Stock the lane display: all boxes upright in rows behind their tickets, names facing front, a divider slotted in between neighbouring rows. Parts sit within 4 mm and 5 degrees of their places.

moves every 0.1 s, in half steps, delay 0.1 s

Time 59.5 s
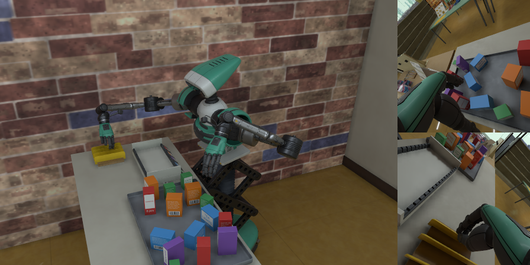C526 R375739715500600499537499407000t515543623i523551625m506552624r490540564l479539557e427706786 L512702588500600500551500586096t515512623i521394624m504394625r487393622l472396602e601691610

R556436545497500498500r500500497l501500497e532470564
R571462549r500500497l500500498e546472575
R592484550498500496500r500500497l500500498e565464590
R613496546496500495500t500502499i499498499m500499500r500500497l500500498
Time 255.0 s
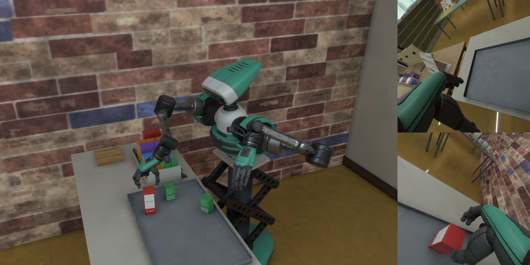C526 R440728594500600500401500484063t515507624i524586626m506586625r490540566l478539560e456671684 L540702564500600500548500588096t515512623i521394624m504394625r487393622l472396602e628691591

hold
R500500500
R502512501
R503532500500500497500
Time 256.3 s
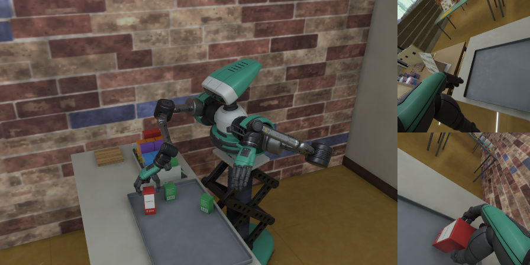C526 R441738594501600500401501483061t515508624i524585626m506585625r490540566l478539560e455676683 L540702564500600500548500588096t515512623i521394624m504394625r487393622l472396602e628691591

Rt500505500i500496500m500495500
Rt500504500i500495500m500495500
Rt500504500i500495500m500495500
Rt500504500i500495500m501500500
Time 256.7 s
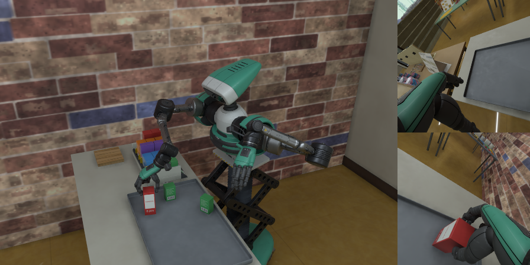C526 R441738594501600500401501483050t515514624i524579626m506579625r490540566l478539560e455676683 L540702564500600500548500588096t515512623i521394624m504394625r487393622l472396602e628691591

Rt500499500i500499500m500499500
Rt500506499i500497499m500496499r500500499l501500499
Rt501513498i499494499m500493498r500500497l501500497
Rt501518497i499492499m500492498
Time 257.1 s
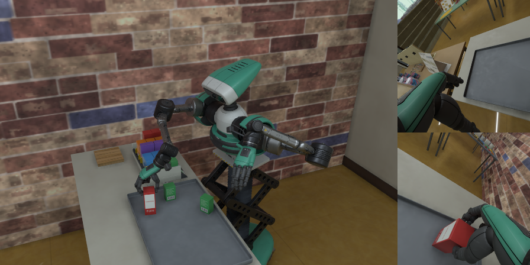C526 R441738594501600500401501483048t515515624i524578625m506578625r490540566l479539559e455676683 L540702564500600500548500588096t515512623i521394624m504394625r487393622l472396602e628691591

R499488504500498500500i499492499r500500497l501500497
R497470510500496500500t501517497i499490499m499490498r500500497l501500498
R491452531500488500500r500500497l500500498e480466540
R484444564500476500500r500500497l500500498e460458580
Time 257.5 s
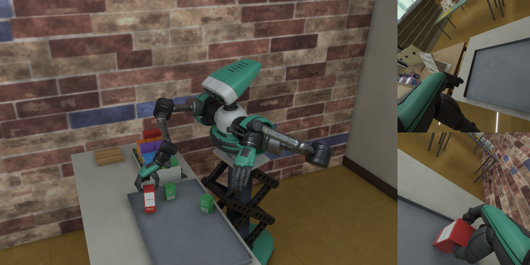C526 R440733597501600500402501479046t515516624i523577625m506577625r490540561l479539555e453673687 L540702563500600500548500588096t515512623i521394624m504394625r487393622l472396602e628691591

R476442595500464500500m500491498r500500497l500500498e444460620
R473440612500458500500e448468644
R470434618500454500500t501518497r500501498l500501498e460478655
R472436619501452498500e473492661
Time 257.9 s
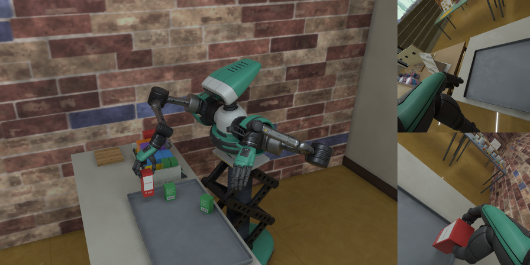C526 R436723614500600499410500457046t515516624i523577626m506577625r490540559l479539553e445667706 L540702564500600500548500588096t515512623i521394624m504394625r487393622l472396602e628691591

R471436621501452498500e489502660
R471438621501452498500r500501499l500501499e503514658
R470442623501452498500e516524648
R470444623501452498500e527530636
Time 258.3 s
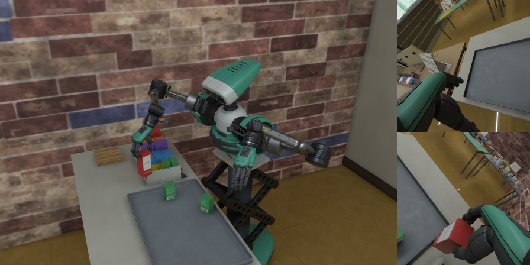C526 R430710642500600500432500427046t515516624i523577626m506577625r490541557l478541551e443669745 L540702564500600500548500588096t515512623i521394624m504394625r487393622l472396602e628691591

R468444624500452500500t500518497r499501499l500501499e537534623
R468446624500450500500e544534611
R467450626501450498500
R466456627501450498500
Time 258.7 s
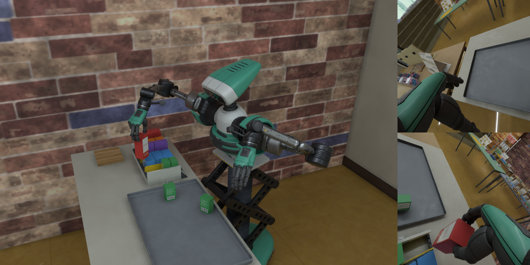C526 R424701664500600500456500410046t515516624i523577626m506577625r490542556l478542551e449674764 L540702564500600500548500588096t515512623i521394624m504394625r487393622l472396602e628691591

R466466630501448498500
R467476633501448498500
R467484633501448498500
R467492633501446498500
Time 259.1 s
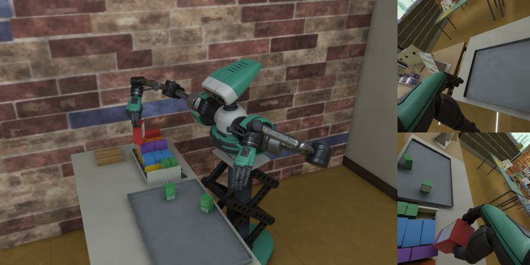C526 R418695690500600500490500400046t514516624i523577626m506577625r490542556l478542551e457681777 L540702564500600500548500588096t515512623i521394624m504394625r487393622l472396602e628691590

R466498630501448498500
R469504627501450498500
R473508608501456498500
R481508581501466498500
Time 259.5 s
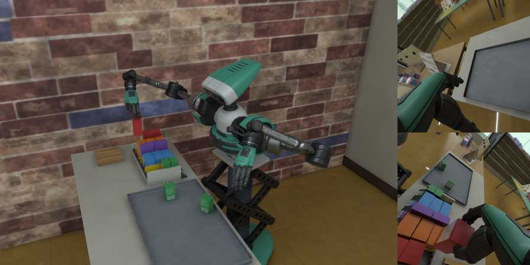C526 R412695716500600499525499403046t514516624i523577626m506577625r490542556l478542551e462684782 L540702564500600500548500588096t515512623i521394624m504394625r487393622l472396602e628691591

R488506549501480498500
R494502521
R498498506
hold
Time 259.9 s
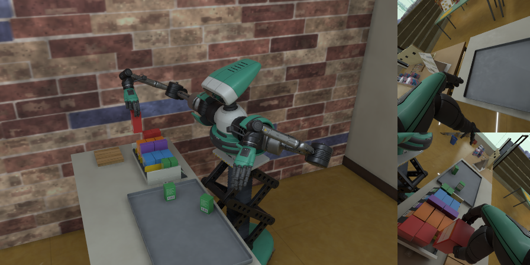C526 R410697725501600499537499407046t514516624i523577626m506577625r490542556l478542551e462685782 L540702564500600500548500588096t515512623i521394624m504394625r487393622l472396602e628691590

hold
hold
R501508496
R500518493503500500500
R504538495
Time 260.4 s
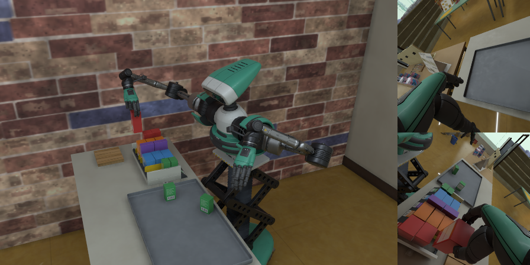C526 R410698724501600500537500407046t514516624i523577626m506577625r490542556l478542551e462685782 L540702564500600500548500588096t515512623i521394624m504394625r487393622l472396602e628691590

R504554498
R506570502t502518498r500501499
R508578506
R510582507
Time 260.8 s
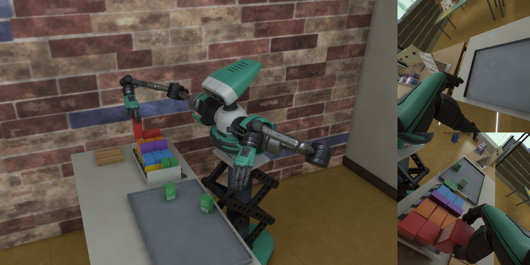C526 R411710724501600501537501407046t515516624i523577626m506577625r490542556l478542551e465688785 L540702564500600500548500588096t515512623i521394624m504394625r487393622l472396602e628691590

R509578504
R506570502
R502560501
R500550500
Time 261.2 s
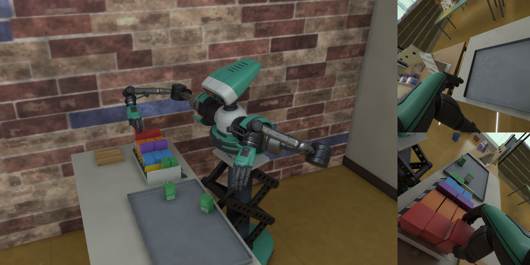C526 R412725725501600501537501407046t515516625i523577626m506577625r490543556l478542550e469690788 L540702564500600500548500588096t515512623i521394624m504394625r487393622l472396602e628691590

R498536499
R498520499
hold
hold
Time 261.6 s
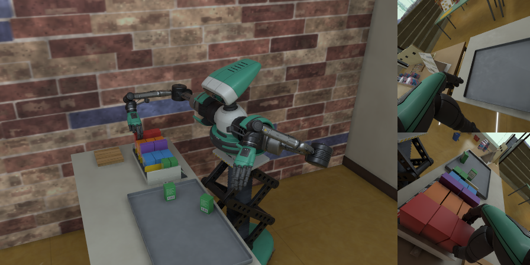C526 R411732725501600501537501407046t515516625i523577626m506577625r490543556l478542550e469690788 L540702564500600500548500588096t515512623i521394624m504394625r487393622l472396602e628691590

hold
R499498502500500497500t501521495i500490498m500490497
R499496502t502526494i499487498m500488497
R502496501501500496500m500487497
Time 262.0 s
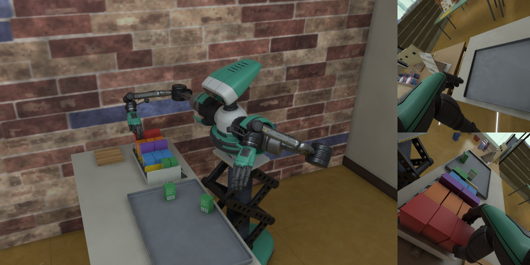C526 R411731725502600501537500407046t515516625i524577625m506577625r490543556l478542550e469690788 L540702564500600500548500588096t515512623i521394624m504394625r487393622l472396602e628691590

R504496501t502526494
R504496501501500498500
hold
R502498501499500502500
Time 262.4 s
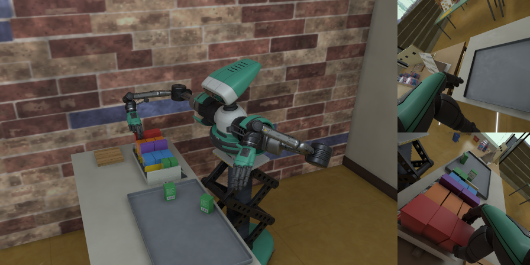C526 R412731725503600502537500407045t515516624i523577626m507577625r490543556l478542550e468690788 L540702564500600500548500588096t515512623i521394624m504394625r487393622l472396602e628691590

R500500500499500504500
R500502500
R500502500
hold
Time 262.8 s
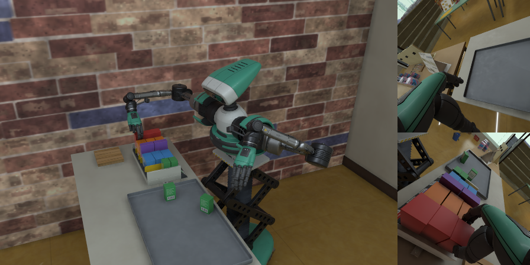C526 R412732725501600501537501407045t515516624i523577626m507577625r490543556l478542550e469690788 L540702564500600500548500588096t515512623i521394624m504394625r487393622l472396602e628691590

R500502500
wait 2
Rt501513498i500493499m500493498
Rt501500500i500499500m500499500
Rt500499500i500501500m500501500
R500498500t500499500i500502500m500502500
R499490502t500499500i500502500m500502500
R502478501t500498500i500503500m500503500
R508464503t500493500i500507500m500507500r500499504l500498503
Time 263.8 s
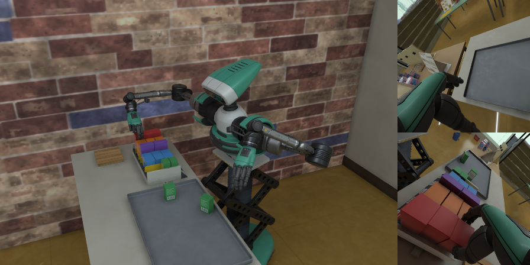C526 R412731725501600501536501407051t515514624i524579626m507579626r490543556l478542550e469690788 L540702564500600500548500588096t515512623i521394624m504394625r487393622l472396602e628691590

R520458507t500492500i500508500m500508500l500499503
R544468518t500495500r500498507l501498505
R569484528r500499504l501499503
R586496535r500500504
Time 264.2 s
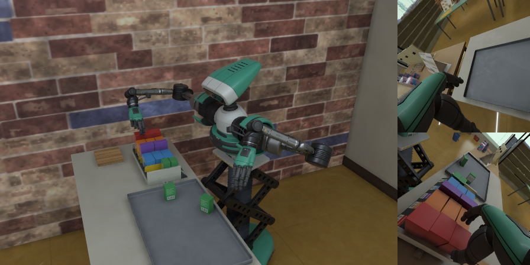C526 R418724727501600501536501407066t515506625i524587626m507587626r490541561l478540555e476691792 L540702564500600500548500588096t515512623i521394624m504394625r487393622l472396602e628691590

R588502537r500500502l500500502
R571512529r500500502e571514529
R547524518r500500502l500500502e549514518
R524534508
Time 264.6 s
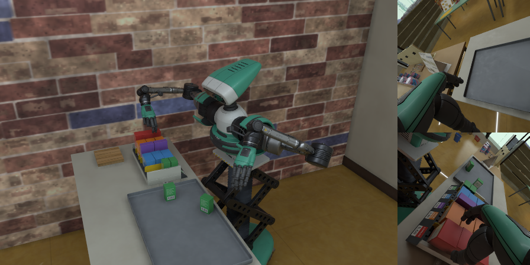C526 R434725734500600501536501407067t515506625i524588626m507588626r490541564l478540557e490693798 L540702564500600500548500588096t515512623i521394624m504394625r487393622l472396602e628691590

R508538503l501500502
R502526501
Rr500499501
R500500500
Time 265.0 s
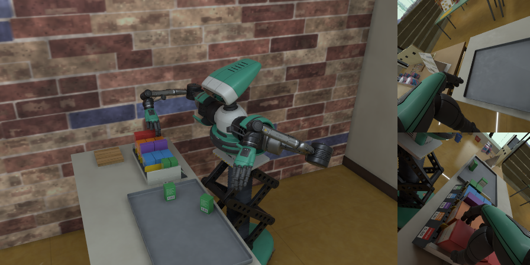C526 R435731734501600502536501407067t515506625i524588626m507588626r490541566l479539559e492693799 L540702564500600500548500588096t515512623i521394624m504394625r487393622l472396602e628691591

hold
Rt500502500i500499500m499497500
Rt500505500i500497500m499495500
Rm500495500
Rt500504500i500496500m500495500
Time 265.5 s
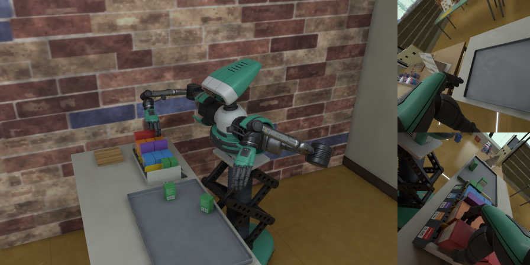C526 R435731734501600502536501407059t515510625i524585626m506583626r490540567l479540559e492693799 L540702564500600500548500588096t515512623i521394624m504394625r487393622l472396602e628691591

Rt500504500i500496500m500495500
Rt500504500i500496500m500495500
Rt500504500i500496500m500495500
Rt500504500i500495500m500494500
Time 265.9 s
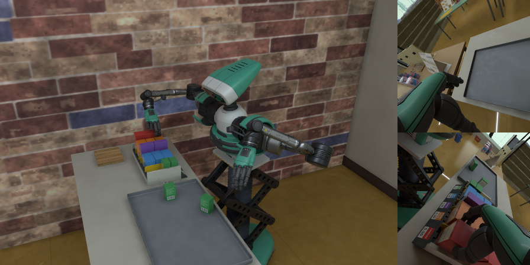C526 R435731734501600502536501407051t515514625i524581626m506578626r490540567l479540559e492693799 L540702564500600500548500588096t515512623i521394624m504394625r487393622l472396602e628691591

Rt500499500i500495500m500499500
Ri500495500
R500500500t500502500i500499500m500498499
Rt500510499i500497499m500495498r500500498l500500499
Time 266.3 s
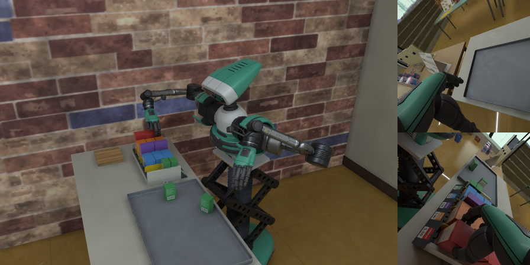C526 R435731734501600502536501407049t515513625i524577626m506577626r490540566l479540559e491693798 L540702564500600500548500588096t515512623i521394624m504394625r487393622l472396602e628691591

Rt501517498i499494499m500492498r500500497l500500497
Rt501519497i499492499m500490498r500500497
Ri499492499r500500497l501500497
R500496500t501518497i499491499m500489498r500500497
R502494501r500500497l501501498
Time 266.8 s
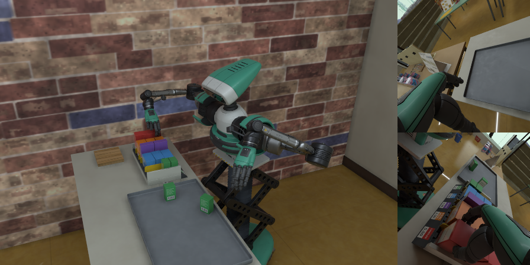C526 R435731734501600502536501407046t515515624i524576626m506576625r490540563l479540556e491693798 L540702564500600500548500588096t515512623i521394624m504394625r487393622l472396602e628691591

R504494501r500500497l500500498
R506496502
R504500501r500501497l500500498
R503504500
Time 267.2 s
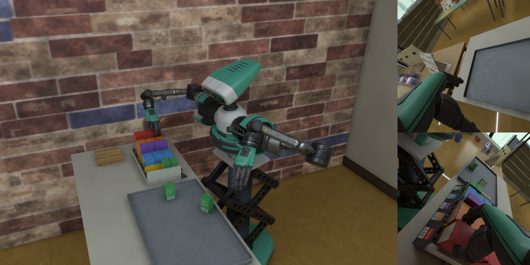C526 R436731735501600502537501407046t515515624i523576626m507576626r490540560l479540554e492693799 L540702564500600500548500588096t515512623i521394624m504394625r487393622l472396602e628691591

hold
R500502500m499490497r500501499l500501499
hold
hold
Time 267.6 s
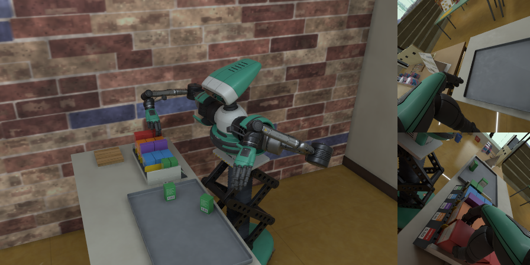C526 R436731735501600501536501407046t515515624i523576626m506575626r490541557l478541552e492693799 L540702564500600500548500588096t515512623i521394624m504394625r487393622l472396602e628691591

R500500500t500514498i500494499m500493498r500501499
Rt500505500i500498500m500498500r500500499
R500498500t500499500i500501500m500501500r500499500
R500496500t500499500i500501500m500501500r500499501
R500490500t500499500i500502500m500502500
R498480499t500498500i500503500m500502500
R492470497t500495500i500507500m500507500r500500501l500499501
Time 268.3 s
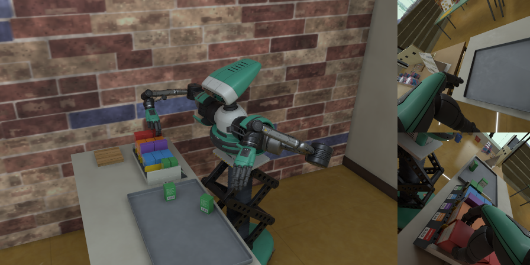C526 R436730735501600502537501407051t515512625i524578626m506578626r490541557l478541552e492693799 L540702564500600500548500588096t515512623i521394624m504394625r487393622l472396602e628691591

R482464491t500493500i500508500m500509500r500499503l500500503
R459476481t500496500r500500506l500499503
R441492472t500499500m500503500r500500505l501499506
R444512475
